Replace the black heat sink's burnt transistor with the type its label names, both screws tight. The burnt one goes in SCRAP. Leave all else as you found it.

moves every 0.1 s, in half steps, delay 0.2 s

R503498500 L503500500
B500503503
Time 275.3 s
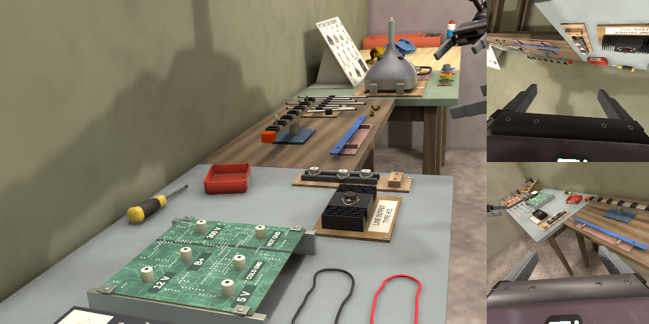C517 R638544606426544449452519586110e757480625 L598548482437531571429514431110e616459422

L501498499 B500511511
B500522522
B500533532
B500542540
B500549547
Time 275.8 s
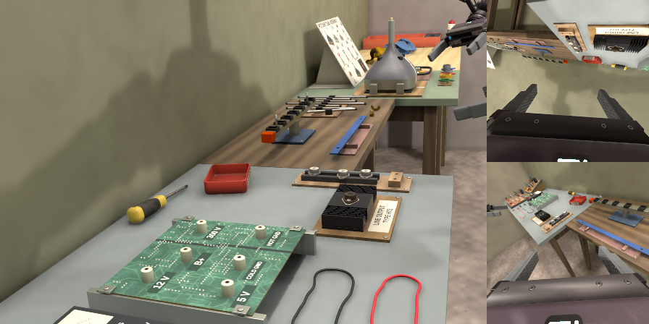C517 R630544599429544445448519583110e750480623 L596547474434532568432513428110e615459416

B499553552
B499556555
B498557556
B498555555
B499551552
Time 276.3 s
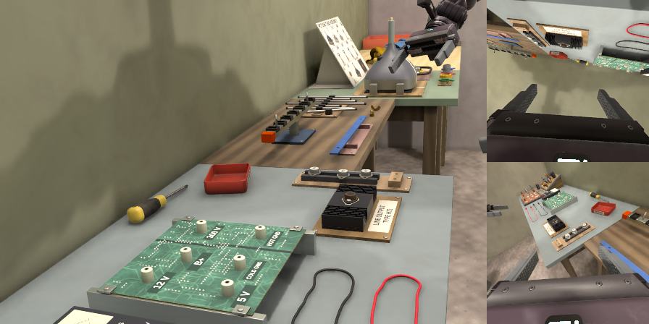C517 R596544561441544433433519572110e712480610 L586548432422532554447514416110e618459381

B500546546
B500539538
R503500506 B500531530
B500521520
B500509510
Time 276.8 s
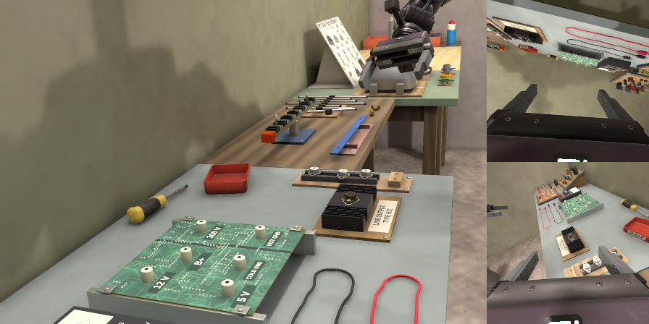C517 R573544522454545423421519559110e676480590 L587548393414532540463514408110e627459348

B503504506
B511510513
B520520526
B528529538
B535537547
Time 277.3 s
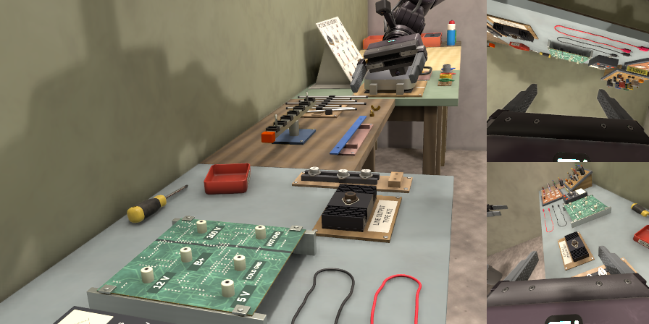C517 R567544513457544421418519554110e665480584 L587547385411531534468513406110e629459339

B540543553
B542545556
B541544556
B538541553
B534536547
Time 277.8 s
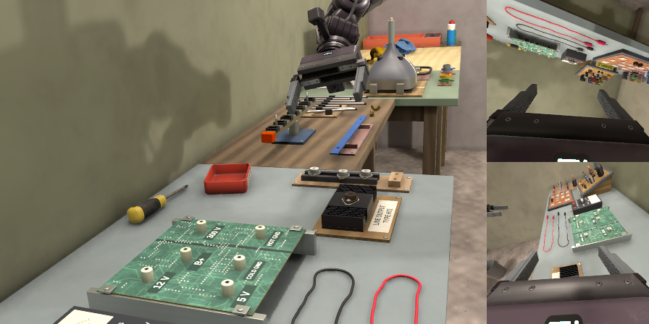C517 R528544471476544414408519535110e608480562 L575548351406532515489514402110e628459316

B528530539
L504498504 B521522528
B512513516
hold
hold
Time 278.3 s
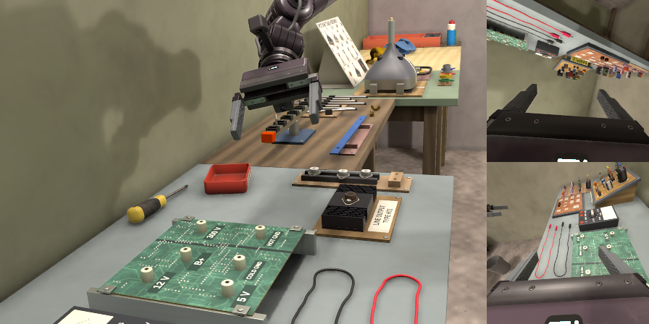C517 R511544443487545411405519523110e580480545 L574549330405532503502514401110e630459303

hold
hold
hold
hold
hold
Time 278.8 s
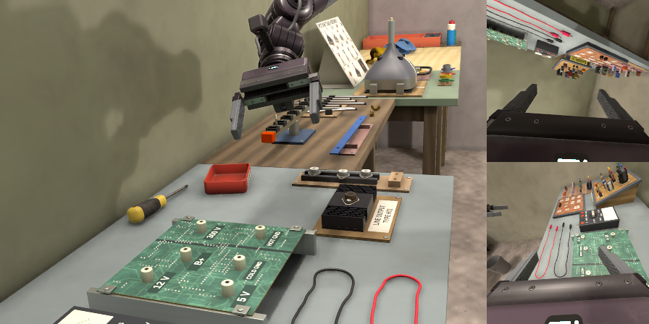C517 R511544444487544411405519523110e578480543 L574548330405532502502514401110e630459302

hold
hold
hold
R490498510506502500460 L486494509501502499460
R478498520513502501460 L468490517503504497460
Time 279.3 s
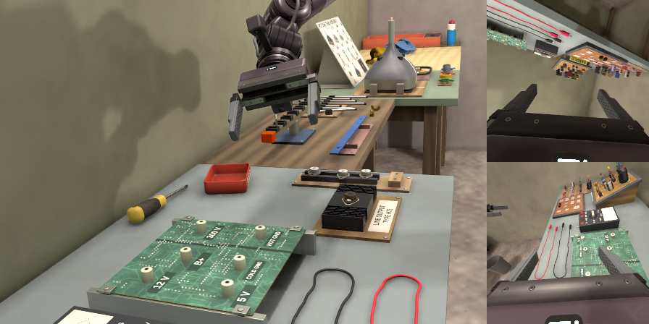C517 R511544443487544411405519523110e578480543 L574548330405531502502514401110e630459302

R463498537521504501460 L444484527504508496460
R449498551530506501460 L425478539505512491500
R434494567537508502460 L411472551508516488500
R422494580542510502464 L406468557510516487460
R416492586548512501500 L404466558510516487463
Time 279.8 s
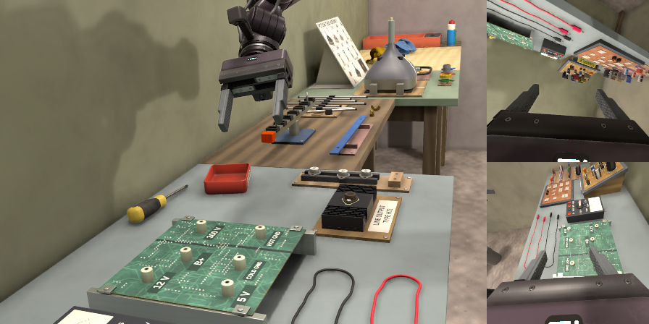C517 R501543453484561422406513530070e574477544 L559544337407536510496518402096e622455298

R416490586550510500500 L404466561510518487500
R418490587550510500500 L406464562510518487500
R418490587548510501500 L409464562510518487500
R419490586548510501500 L411462565510518487500
R423488584547510500500 L414460568511518486500
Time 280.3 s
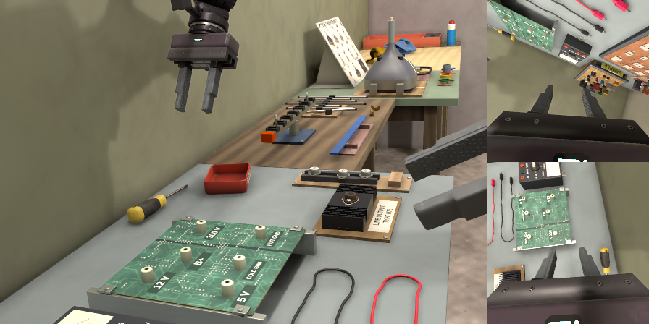C517 R477541477477588459409496542041e560471540 L532535354416546529483528406052e605443295

R437488570540508499500 L421462566511520486500
R452490554533506500500 L427464563509518484500e534574505
R467492538524504501500 L433464560509516484500e532618516
R480494525516502501500 L437462561509518484500
R489498514508502500500 L441462565509520484500
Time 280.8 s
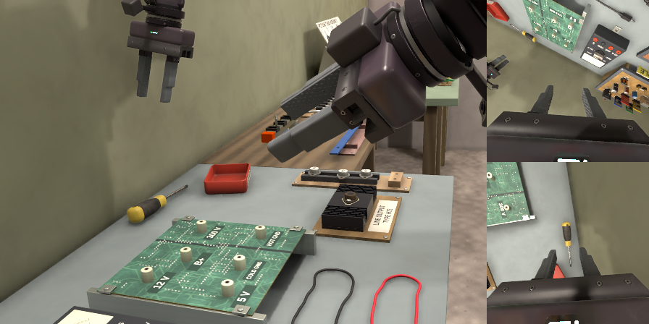C517 R459539496475597495412480544041e545466530 L508525372429553546472539412052e606447295

R496500507 L441460571509520484500
L442458577509520481500
R501500501 L442454582511522480500
L446448589511526480500
L453444593509526478500
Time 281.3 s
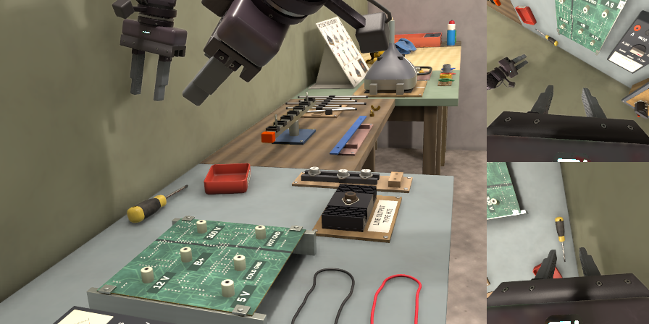C517 R456538499476597500413478544041e541464527 L489513394450557565464554424052e587481309

L460442595511526477500
L471446586509524478500
L481454573508520483500
L489466550505512489500e437464537
L497478530504508493500e462470520
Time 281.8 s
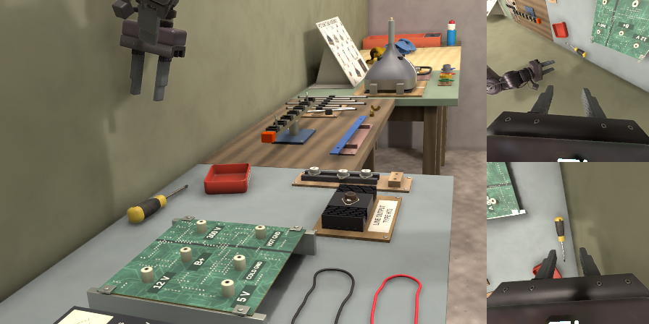C517 R456539499476597500413478544041e542464527 L478499418479558579461569439052e555480328

L502488510
L503496500500500500500
hold
hold
hold
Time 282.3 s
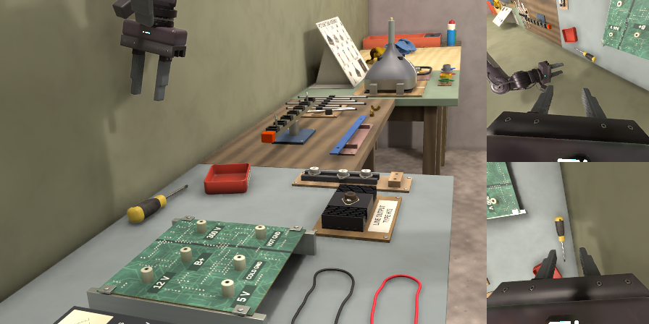C517 R456538499476597500413478544041e542464527 L477496422484557580461571441052e551476331

hold
R504496498 L504498498
L506496497
R504496498
hold
R504498498
hold
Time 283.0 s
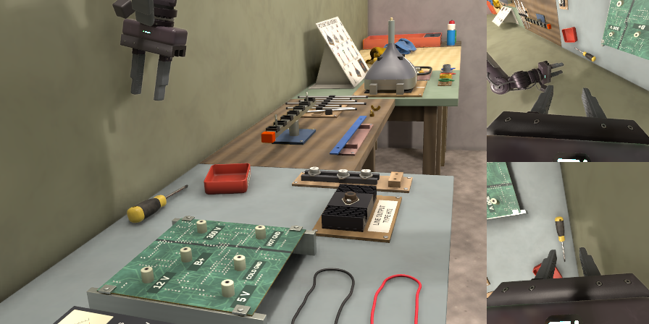C517 R456538499476597500413478544041e542464527 L478496422483557580461571441052e551476330

R504500498 L501502499
R504510498e496514493 L503512497e496510504
R503524500e496530493 L504524498e496524504
R501536499e494538492 L503536500e496534504
R501544499e494540492 L503546500e496538504
R503546497e496542493 L503546500e497540503
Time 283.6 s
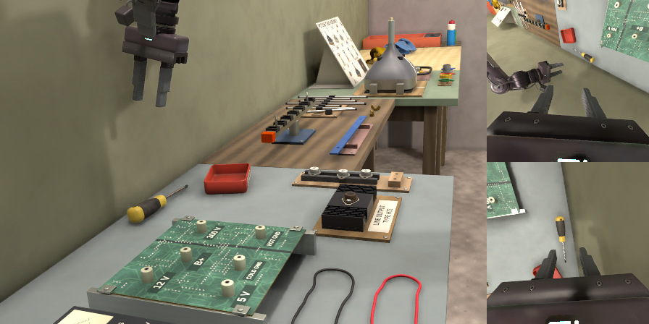C517 R456542499476597500413478544041e542468527 L478501422483558580461571441052e551479330

R504542498e496542493 L503542497e496540504
R503534500e496540493 L503534497e495538506
R503534500e494538495 L504534498e495536506
R504536498e494538495 L503536500e494536503
R503538500e496542493 L503540500e494538503
